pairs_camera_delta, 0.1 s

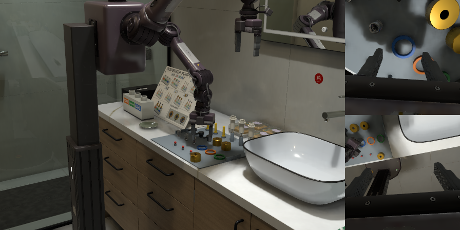R 284 -245 1656, 0 96 29, 44 26 -86, 110. L 136 107 2010, 0 96 30, 94 10 -32, 69. Base. Camera 746, 0 -96 -29

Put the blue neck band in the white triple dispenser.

R: position x=+0 y=+0 z=+0 | L: position x=+1 y=+12 z=+3 | base forward=+0 left=+0 turn_left=+0.0
